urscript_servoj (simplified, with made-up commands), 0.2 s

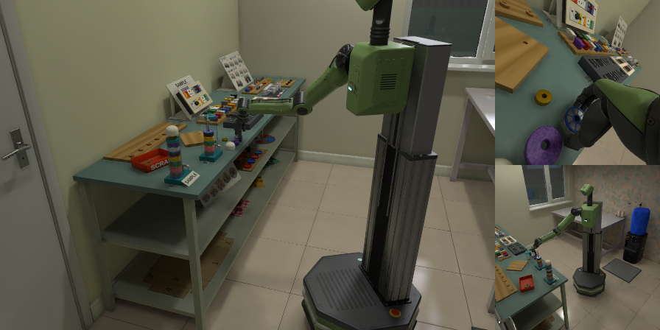R joints 23 39 61 -79 75, 479 -593 18, -1 0 -100, 0 -100 0, 55, tips 15 10 125, 24 80 126, 6 80 126, -10 40 66. Torso joints 727. Base. Camera 722 1327 741, -13 -90 -42, -99 16 -2
servoj([0.4041, 0.6855, 1.0571, -1.3796, 1.3123])
rq_move(109)
set_thumb([0.015, 0.010, 0.125])
set_index([0.024, 0.080, 0.126])
set_middle([0.006, 0.080, 0.126])
set_ring([-0.010, 0.040, 0.066])
set_torso([0.727])
set_base([0.000, 0.000, 0.0000])

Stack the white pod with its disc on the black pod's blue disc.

servoj([0.4023, 0.6844, 1.0562, -1.3759, 1.3148])
rq_move(128)
set_thumb([0.015, 0.013, 0.125])
set_index([0.024, 0.075, 0.126])
set_middle([0.006, 0.074, 0.126])
set_base([0.000, 0.000, -0.0001])
